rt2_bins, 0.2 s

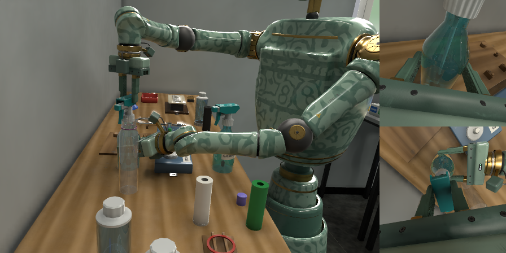R 627 -160 228, 0 0 -100, -61 79 0, 28. L 625 -157 76, 50 -82 -29, -85 -53 1, 71. Base. Camera 915 664 427, -50 -81 -31, -86 50 7

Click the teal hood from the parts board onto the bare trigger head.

0 128 128 128 128 128 128 214 128 128 128 128 128 128 104 128 128 128
